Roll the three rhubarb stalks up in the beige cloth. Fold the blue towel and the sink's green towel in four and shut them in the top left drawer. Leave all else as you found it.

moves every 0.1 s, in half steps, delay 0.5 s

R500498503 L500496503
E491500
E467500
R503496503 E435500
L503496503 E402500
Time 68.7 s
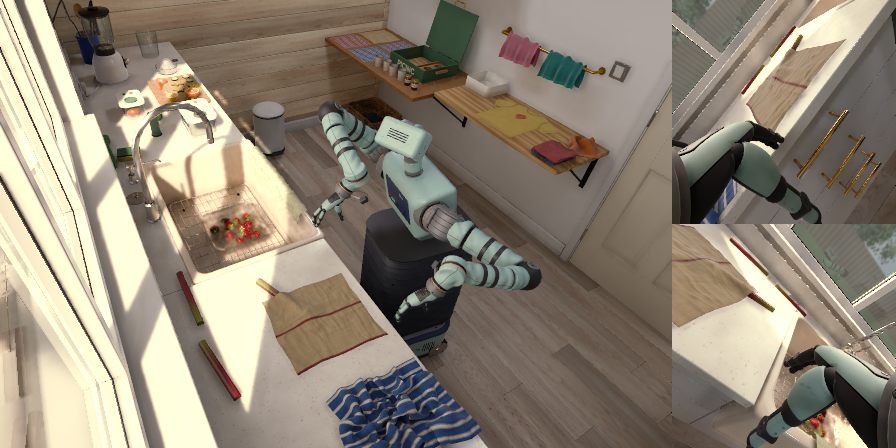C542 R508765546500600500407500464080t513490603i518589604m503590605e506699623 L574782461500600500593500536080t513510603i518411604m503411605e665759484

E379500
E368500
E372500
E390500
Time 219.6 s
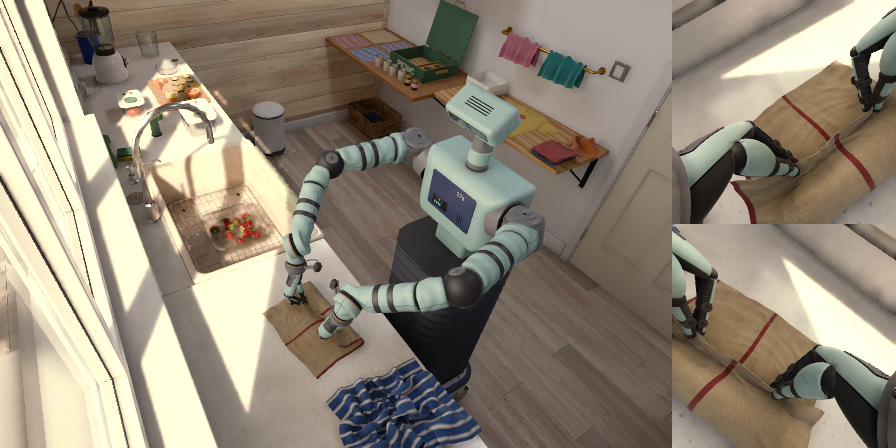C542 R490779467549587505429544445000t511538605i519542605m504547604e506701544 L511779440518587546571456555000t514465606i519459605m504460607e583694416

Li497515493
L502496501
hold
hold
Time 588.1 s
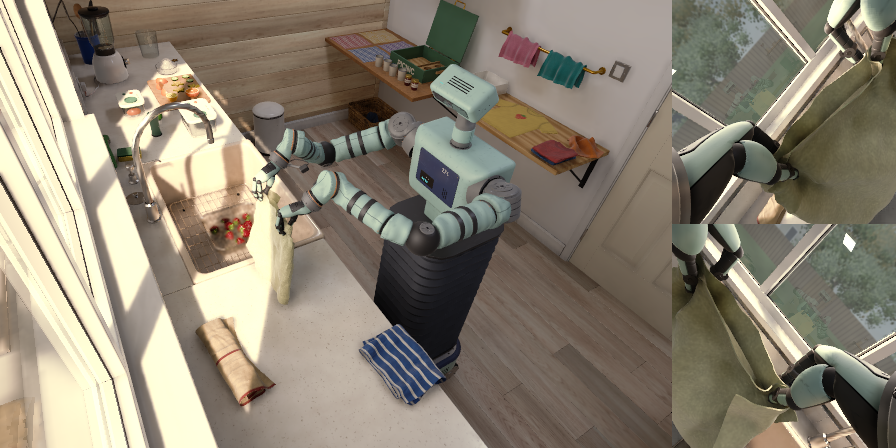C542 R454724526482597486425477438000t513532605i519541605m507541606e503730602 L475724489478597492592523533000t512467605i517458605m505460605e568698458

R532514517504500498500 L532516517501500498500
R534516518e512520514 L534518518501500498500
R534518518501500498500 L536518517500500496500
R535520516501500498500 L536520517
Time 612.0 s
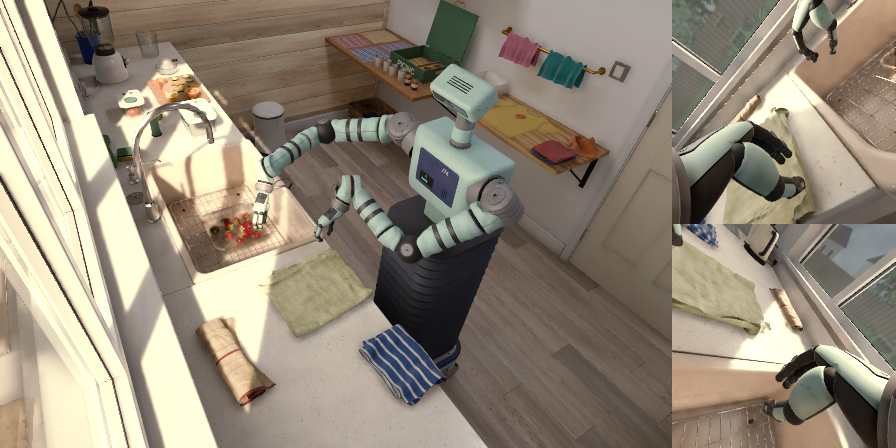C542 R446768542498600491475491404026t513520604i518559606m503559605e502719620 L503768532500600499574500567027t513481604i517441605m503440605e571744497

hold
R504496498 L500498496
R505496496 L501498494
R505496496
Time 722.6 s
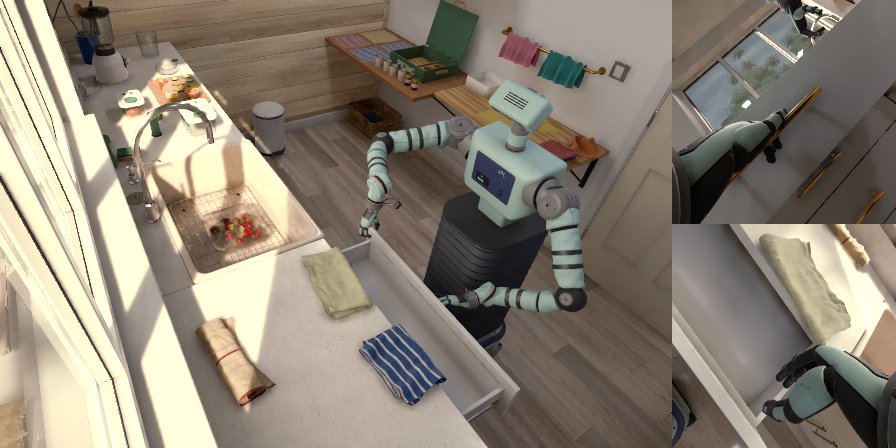C542 R549778549533591526429542444028t513519605i518559605m503560605e559731626 L611827497431569476565573523000t553419567i519435585m504445583e705772474

L512496507e499496497
L521496512
L525496516498500499500
L524494515
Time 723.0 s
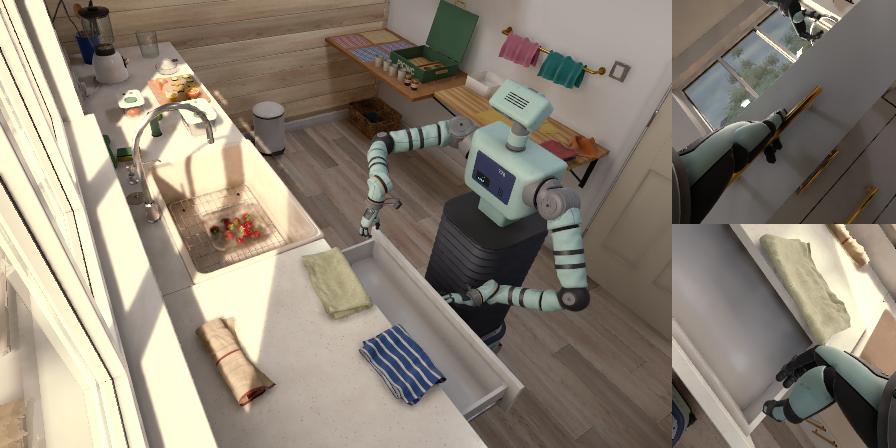C542 R549778549533591526429542444028t513519605i518559605m503560605e559731626 L613827498432569477565572523000t553419567i519436585m504446583e706772475

L517496511
hold
hold
hold
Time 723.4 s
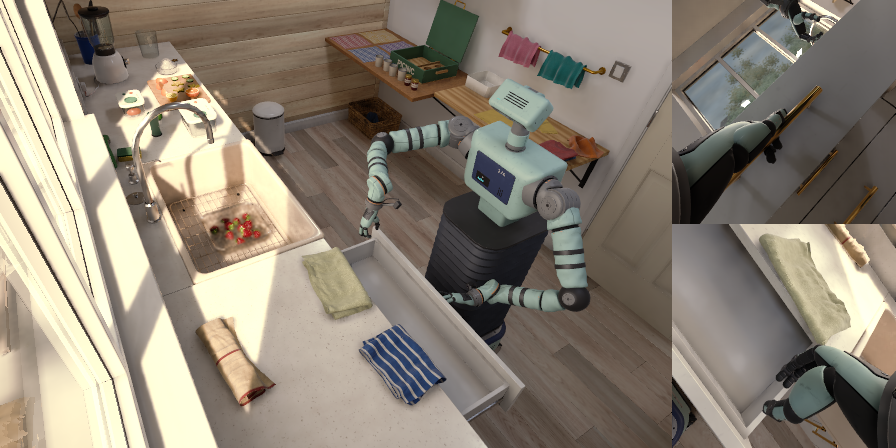C542 R549778549533591526429542444028t513519605i518559605m503560605e559731626 L616827499432569476565572523000t553419567i519435585m504445583e707771475

L510496506
L519496511
L525496516
L525494516
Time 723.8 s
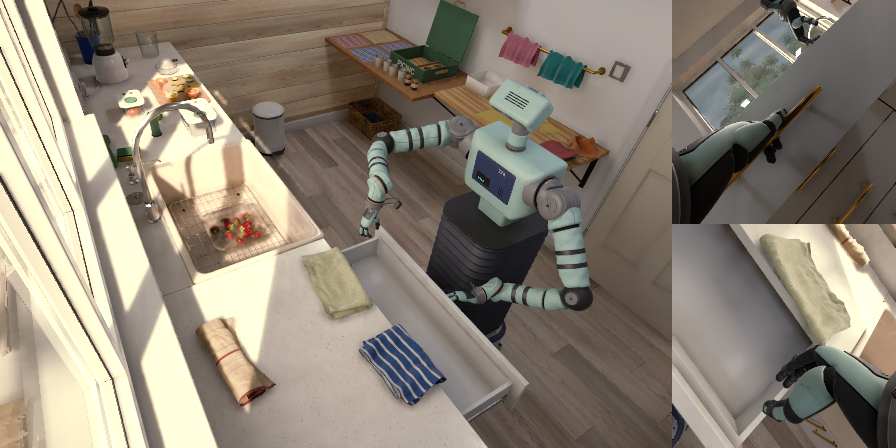C542 R549778549533591526429542444028t513519605i518559605m503560605e559731626 L618827501432570476566572523000t553419567i519436585m504446583e708771475

hold
L506496506
hold
hold
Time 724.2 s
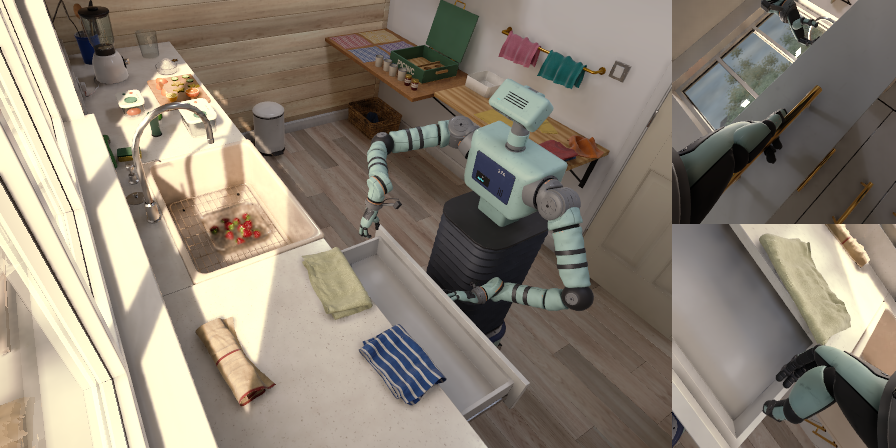C542 R549778549533591526429542444028t513519605i518559605m503560605e559731626 L620827502433570476566572523000t553419567i519435585m504445583e710771476

L512496507
L521496512
L525496516
L524496515
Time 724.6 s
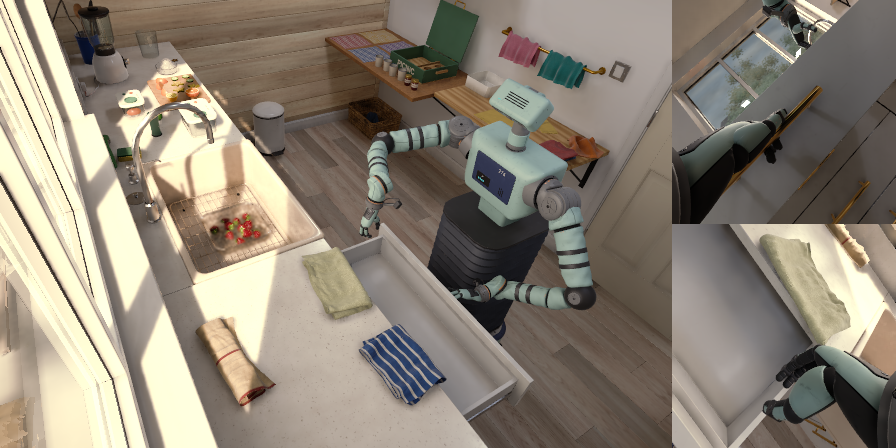C542 R549778549533591526429542444028t513519605i518559605m503560605e559731626 L622826503432570476566572523000t553419567i519436585m504446583e711771476

L516496509
L509496505
hold
hold
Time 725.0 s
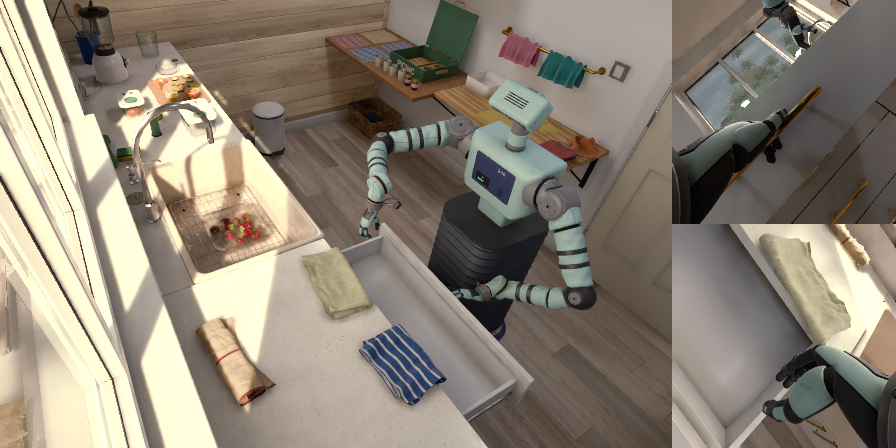C542 R549778549533591526429542444028t513519605i518559605m503560605e559731626 L624827504433570476566572523000t553419567i519435585m504445583e713771477

L511496509
L520496513e503498499
L525496516e507498499
L524496515
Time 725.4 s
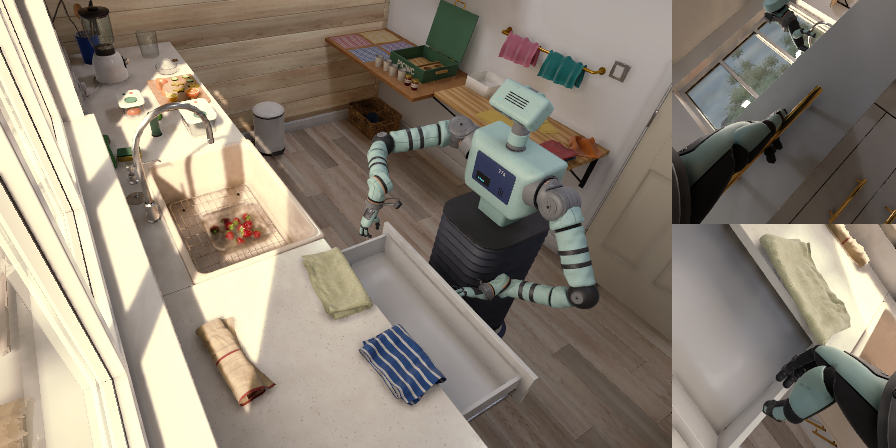C542 R549778549533591526429542444028t513519605i518559605m503560605e559731626 L626826506432570476566572523000t553419567i519436585m504445583e715771477

L515496510
hold
L503496502
hold
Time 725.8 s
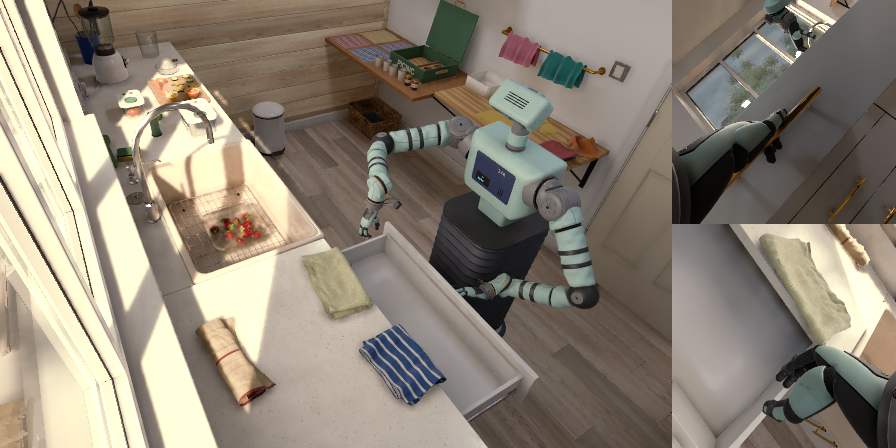C542 R549778549533591526429542444028t513519605i518559605m503560605e559731626 L629826507433570476566572523000t553419567i519435585m504445583e715771477

hold
Li501500500m500497503
L501496503t500501500i501498502m500490508
Lt501501500i501497503m500485509
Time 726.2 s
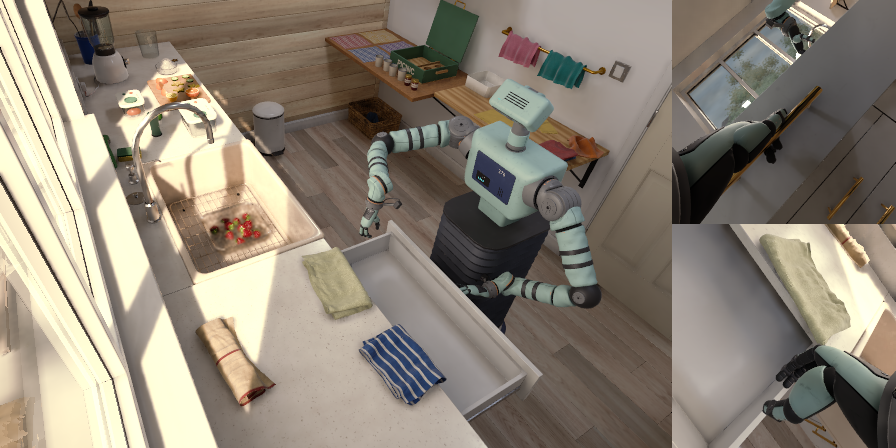C542 R549778549533591526429542444028t513519605i518559605m503560605e559731626 L631826508432570476566572523000t553419567i519436585m504446583e716771478

L500496500i500497503
L498496499498500503500m500492503
hold
L497494501500500504500
L497490498499500506500
L497486498496500507500
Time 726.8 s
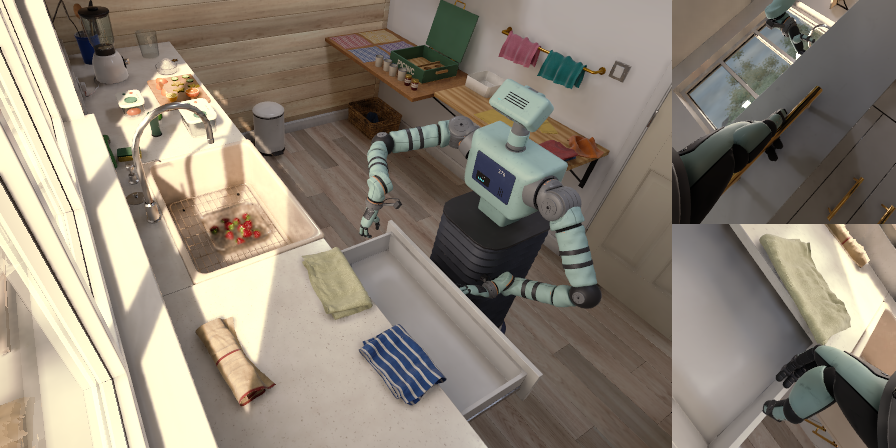C542 R549778549533591526429542444028t513519605i518559605m503560605e559731626 L631826508432569476566572523000t554419567i520434587m504435591e716771478

L497486498496500507500
L497484501
L499484502500500504500
L500484500
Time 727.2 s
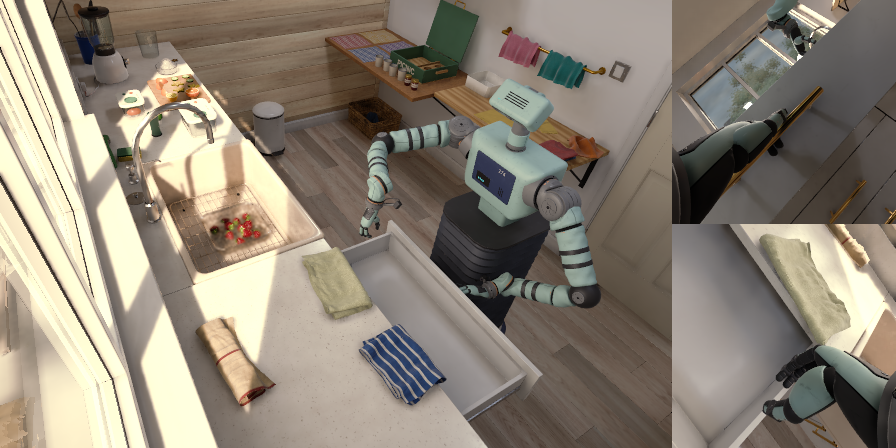C542 R549778549533591526429542444028t513519605i518559605m503560605e559732626 L630826508430567476563574522000t554420567i519432588m504430593e716772478

L500482500498500503500
L499480502
L501476503498500503500
L505466503
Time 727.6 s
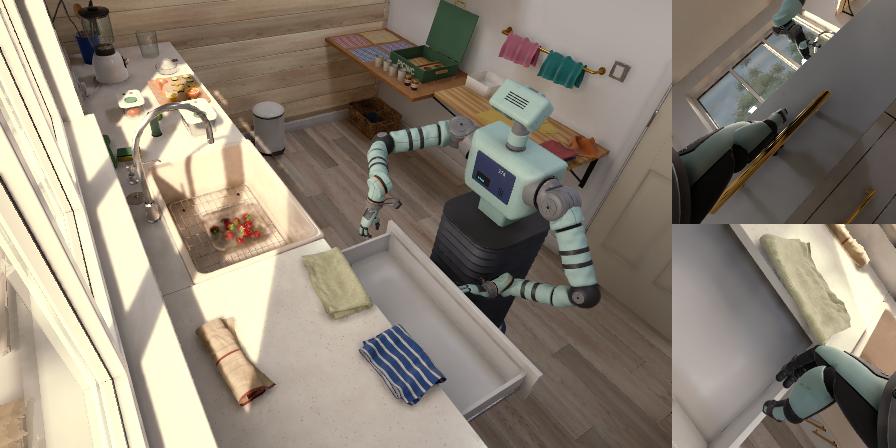C542 R549778549533591526429542444028t513519605i518559605m503560605e559731626 L629823507428564475560577521000t554420567i519432588m504430593e716771478

L509458505500500504500
L510454508499500506500e505484487
L510456508497500505500
L507474504
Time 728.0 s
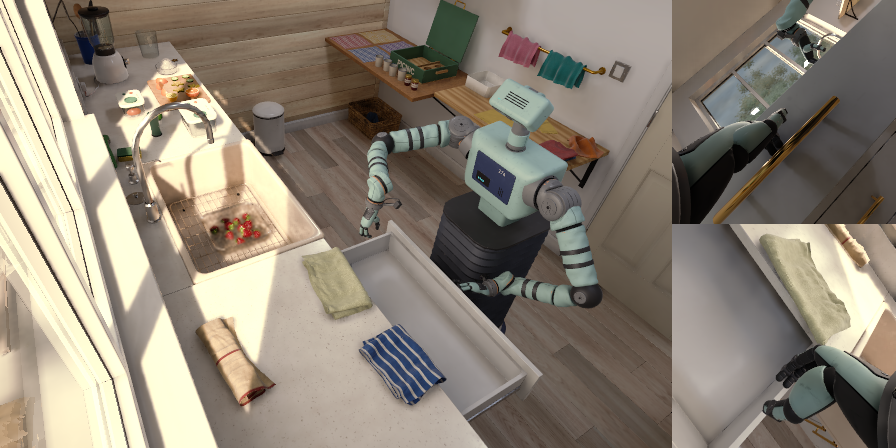C542 R549778549533591526429542444028t513519605i518559605m503560605e559731626 L629819507426562474559578520000t554420567i519432588m504430593e717770477

L503490502
hold
hold
hold
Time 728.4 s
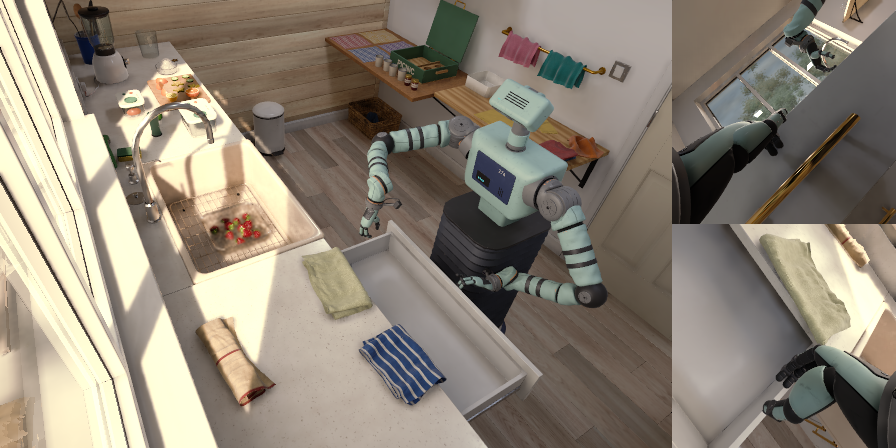C542 R549778549533591526429542444028t513519605i518559605m503560605e559732625 L630810508424560474556580520000t554420567i519432588m504430593e719767474

hold
L501498503
hold
L501498503
hold
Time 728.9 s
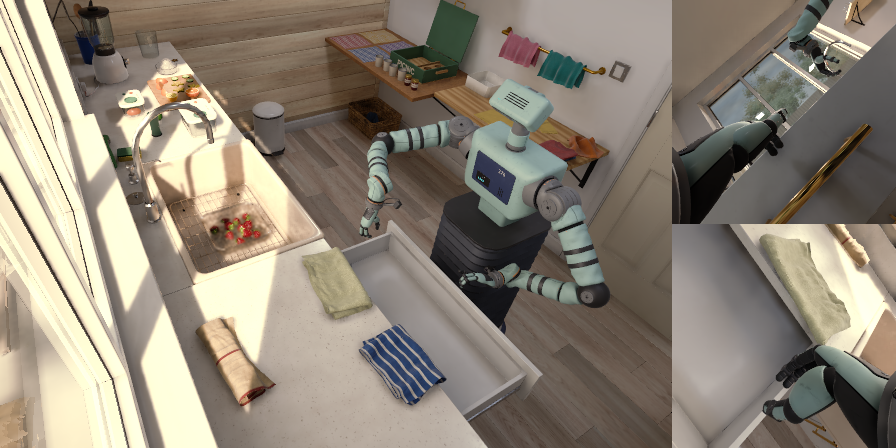C542 R549778549533591526429542444028t513519605i518559605m503560605e559732625 L631808509424559473555581519000t554420567i519432588m504430593e720766474

hold
R502496501 L501496503
R502484501e500478500 L499486502e530498521
R503468504e504448500 L499470502e559490546
R503452504499500502500e507432499 L503454502499500502500e566478558
R503444504e508432498 L505446503e559472558
R503448504e508438498 L503448502e548472554
R499456502e509444496 L500454500e538474551
R497464501e509450496 L498462499e533476552
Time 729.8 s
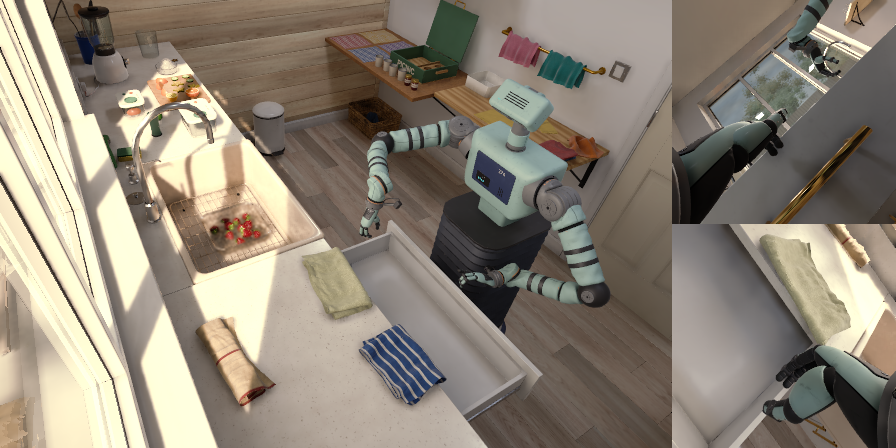C542 R549776549533591526429542444028t513519605i518559605m503560605e559726626 L630806509424559473556581520000t554420567i519432588m504430593e726766479

R500474500e509458496 L499472502e526478551
R502488501500500500500e506476497 Le520490543
hold
R501500503 L502500501501500498500
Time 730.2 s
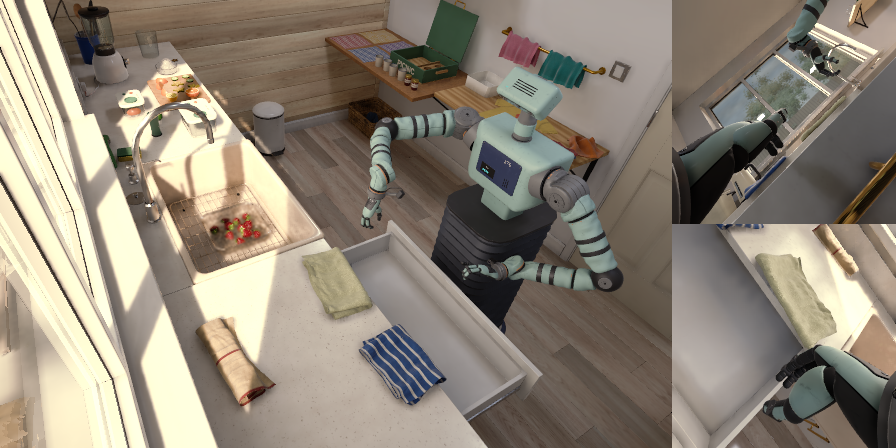C542 R550764549533591526429542444028t513519605i518559605m503560605e561711626 L631795509423558473555581519000t554420567i519432588m504430593e737759491

hold
hold
R502494501500500500500
Lt506508506i500498505m500499502
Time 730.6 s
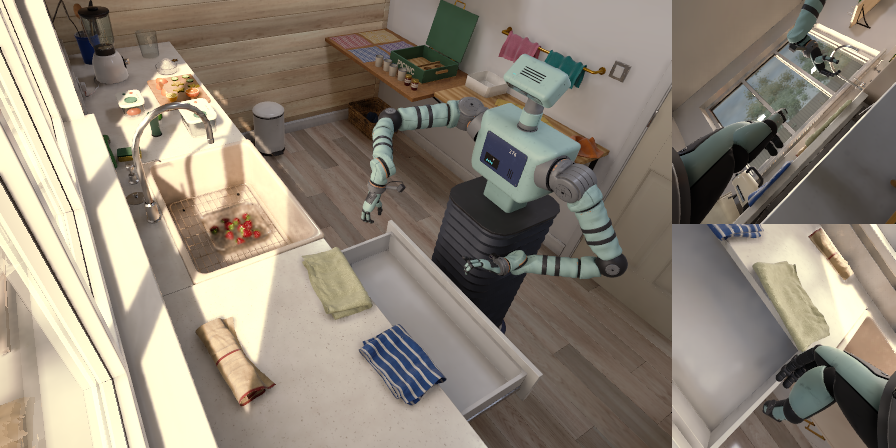C542 R549761549533591526429542444028t513519605i518559605m503560605e562705625 L631791509423559473555581519000t554420567i519432588m504430593e741757500

Lt510530520i499491513m500495506
Lt497556533i499483515m500488509
Lt467575533i499482510m500484510
Lt455566520i499489504m500489506
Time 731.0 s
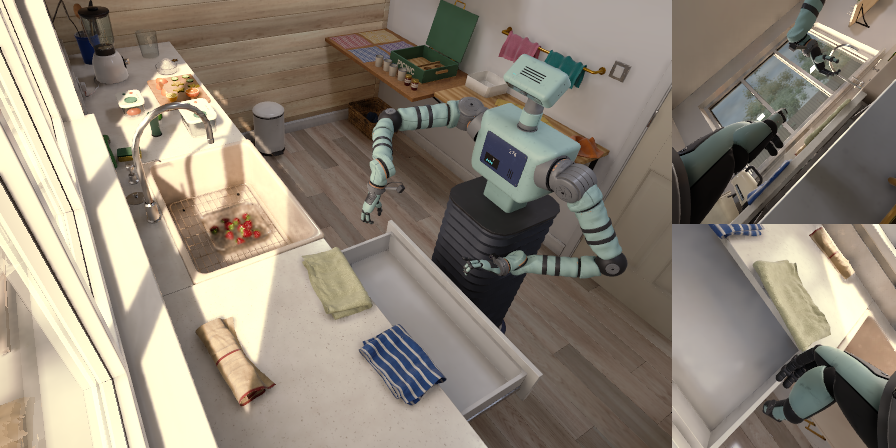C542 R549761549533591526429542444028t513519605i518559605m503560605e562706625 L631791509424559474556581519000t554420567i519432588m504430593e741757500

Lt461544507m500494503
Lt479522498i500499500m500497501
hold
R502498501499500502500t500498500i500502500m500502500 L499492502t493497500i500502501m500504500
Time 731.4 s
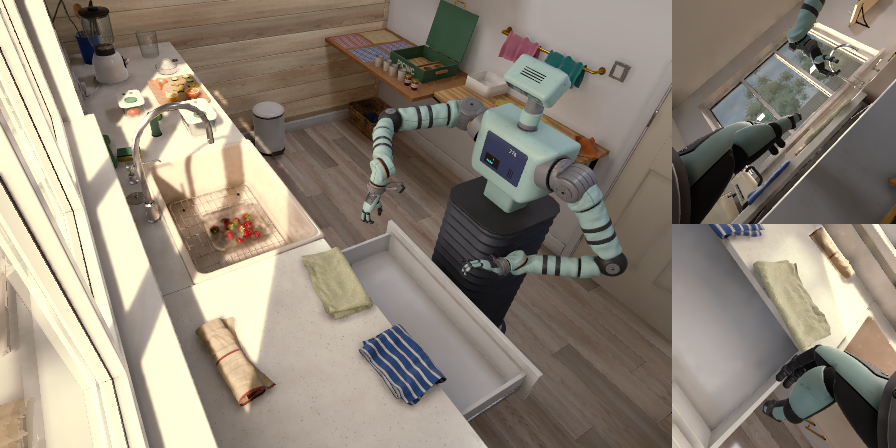C542 R549761549533591526429542444028t513519605i518559605m503560605e562706625 L631791509424559474556581519021t561454591i518419603m504421600e741757500

R502500501492500510500t500494500i500506500m500505500 L482470499501500498500t495496501i500506501
R502502501486500517500i500506500m500505500 L463446497501502494500m500505500
R502504501483500523500 L451438498502502492500t499496500m500505500
R500504500480500523500t500499500i500501500m500501500 L446444498502502492500t500496500m500502500
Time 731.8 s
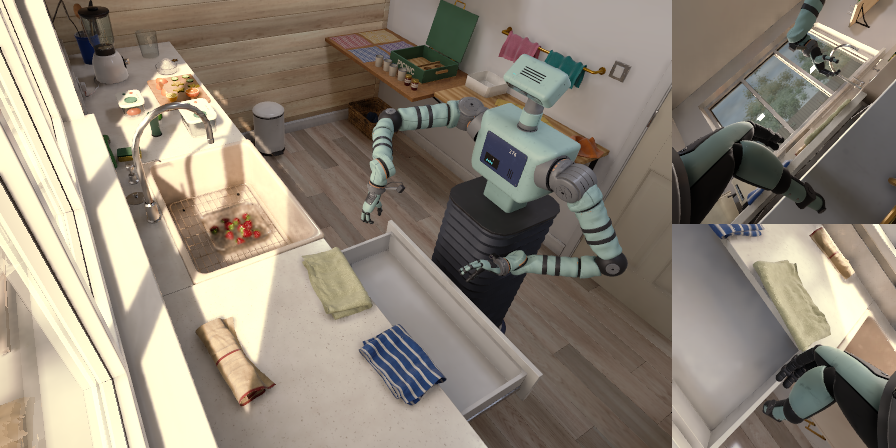C542 R549761549533591526429542444028t513519605i518559605m503560605e562705625 L631791509424559474556581519080t518508604i518411604m503412605e741757500

R501506498481500522500t500494500i500505500m500505500 L443458496501502494500t500485502i500507502m500505501
R499506497483500523500i500505500m500505500 L444474494503502495500t500498500i500504500m500504501
R497508494483498523500i500505500m500505500 L443480491503502495500t500498499i500503499m500505500e435512469
R496508491482498520500 L440482492501502494500i500499499m500504500
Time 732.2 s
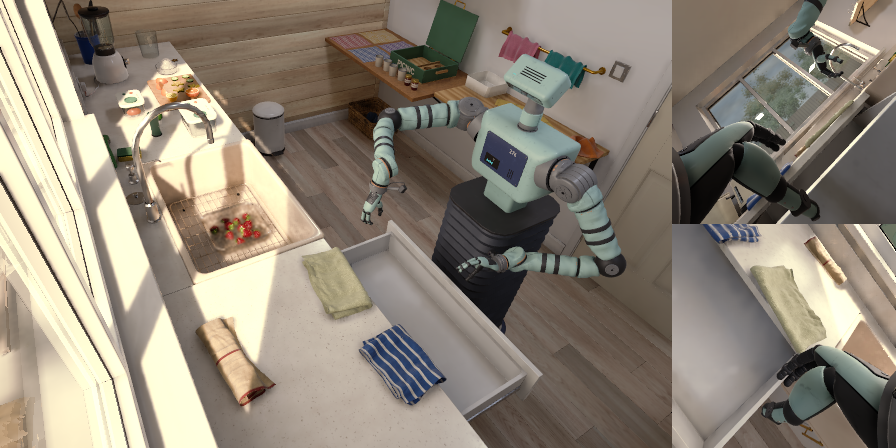C542 R549762549525595520425531441037t513515605i518564605m503565605e562707629 L625784508426562475559579520076t513506605i518418606m504416605e738758499

R496508491482498520500 L439486491501502494500t500500499i500501499
R493508492484498521500 L438486488t500492500i500506500m500504499
R492510489484498521500 L438488488502500497500t501479499i499515500m500508499
R492510489482498520500 L438490488502500497500t500497500i500501500m500501500e431498480
